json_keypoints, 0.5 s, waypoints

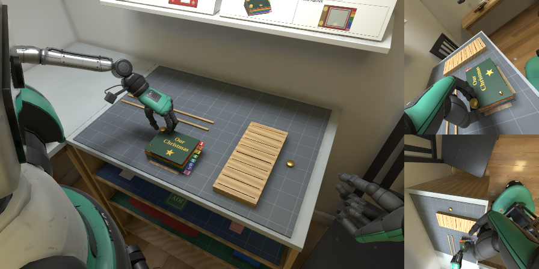R 499 -152 237, 18 97 -13, 1 -13 -99, 6, tips 15 32 124, 15 63 126, 7 44 74, -10 40 66, -21 39 60. L 379 365 70, -1 0 -100, -57 82 1, 28, tips 15 -25 125, 24 -68 126, 6 -68 125, -10 -39 63, -22 -40 58. Base. Camera 142 -237 667, 38 59 -71, 81 -59 -6
{"right": {"points": [477.2, -269.2, 252.9, 499.2, -150.5, 250.4, 499.5, -154.0, 224.4], "thumb": [15.0, 32.0, 123.9], "index": [15.2, 62.6, 125.6], "middle": [6.6, 43.8, 74.1], "ring": [-9.7, 40.2, 65.8], "little": [-21.1, 38.8, 59.9]}, "left": {"points": [379.7, 364.2, 190.2, 365.5, 384.2, 70.4, 392.5, 345.0, 70.1], "thumb": [15.0, -25.3, 124.7], "index": [23.6, -68.2, 125.7], "middle": [6.3, -67.6, 124.8], "ring": [-9.8, -39.4, 63.4], "little": [-21.8, -40.3, 57.7]}, "base": [0.0, 0.0, 0.000]}

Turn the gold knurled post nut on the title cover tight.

{"right": {"points": [476.4, -268.9, 252.4, 498.9, -150.3, 250.1, 498.9, -153.8, 223.9], "thumb": [15.1, 32.4, 124.0], "index": [15.2, 62.1, 125.4], "middle": [6.6, 43.9, 74.2], "ring": [-9.7, 40.2, 65.4], "little": [-20.8, 38.7, 59.9]}, "left": {"points": [378.1, 362.4, 190.2, 360.9, 370.9, 70.3, 394.8, 355.1, 70.1], "thumb": [15.1, -31.1, 123.8], "index": [23.7, -64.0, 124.8], "middle": [6.3, -64.6, 124.7], "ring": [-9.8, -40.4, 66.4], "little": [-20.8, -39.3, 59.7]}, "base": [0.5, -0.4, -0.001]}
